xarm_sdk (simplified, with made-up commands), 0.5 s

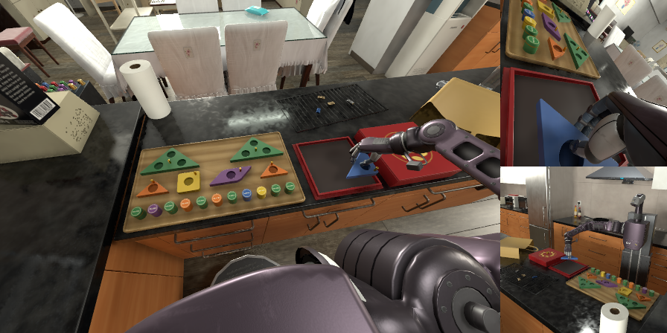R 323 -480 75, 1 0 -100, 83 56 1, 10, tips 12 27 104, 19 49 106, 5 50 105, -9 35 47, -18 35 42. Base. Head -19 56. Camera 117 -27 546, 54 -18 -83, -32 -95 0
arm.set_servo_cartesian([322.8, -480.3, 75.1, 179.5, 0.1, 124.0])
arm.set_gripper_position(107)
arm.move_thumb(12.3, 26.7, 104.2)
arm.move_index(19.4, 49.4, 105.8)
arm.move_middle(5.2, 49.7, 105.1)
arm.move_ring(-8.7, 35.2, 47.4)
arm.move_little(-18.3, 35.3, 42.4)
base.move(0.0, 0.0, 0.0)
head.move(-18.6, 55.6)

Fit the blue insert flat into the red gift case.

arm.set_servo_cartesian([303.6, -499.9, 64.3, 179.8, 0.3, 126.2])
arm.set_gripper_position(0)
arm.move_thumb(13.6, 38.3, 100.9)
arm.move_index(18.3, 42.5, 103.6)
arm.move_middle(4.6, 45.4, 103.2)
arm.move_ring(-8.9, 35.3, 47.4)
arm.move_little(-17.8, 34.6, 43.0)
base.move(-0.1, -0.1, 0.0)
